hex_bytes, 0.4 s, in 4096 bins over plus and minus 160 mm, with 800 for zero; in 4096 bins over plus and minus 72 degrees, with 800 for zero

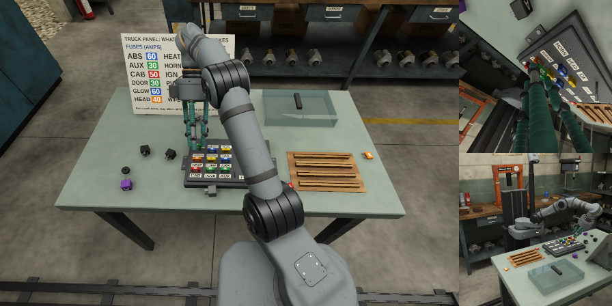R -108 544 437, -1 81 -59, 5 59 81, 34. Base. Head 2 54. Camera 646, 0 81 59, 100 0 0

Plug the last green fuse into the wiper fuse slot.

7FC8E287E7F97FD801CE2800800800800800
